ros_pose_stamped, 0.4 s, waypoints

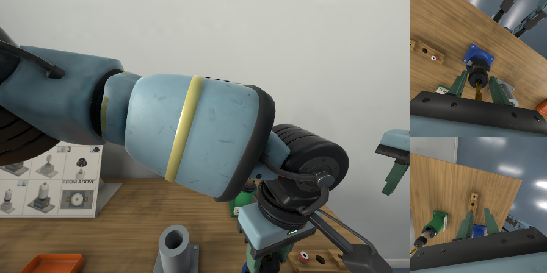R 421 -396 273, 0 -1 -100, -90 -43 1, 26. L 357 -111 188, 0 -1 -100, -30 95 0, 49. Head 0 22. Camera 210 0 481, 93 0 -37, 0 -100 0
right_pose: {position: {x: 0.4213, y: -0.3964, z: 0.2729}, orientation: {x: 0.845, y: -0.535, z: 0.000, w: 0.004}}
right_gripper: {position: 0.0257}
left_pose: {position: {x: 0.3566, y: -0.1108, z: 0.1878}, orientation: {x: 0.154, y: -0.988, z: 0.003, w: 0.002}}
left_gripper: {position: 0.0492}
head: {pan: 0.000, tilt: 0.376}

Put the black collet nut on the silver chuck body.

right_pose: {position: {x: 0.4212, y: -0.3966, z: 0.2734}, orientation: {x: 0.845, y: -0.535, z: 0.000, w: 0.004}}
left_pose: {position: {x: 0.3562, y: -0.1111, z: 0.1886}, orientation: {x: 0.208, y: -0.978, z: 0.003, w: 0.002}}
left_gripper: {position: 0.0092}
head: {pan: 0.000, tilt: 0.374}
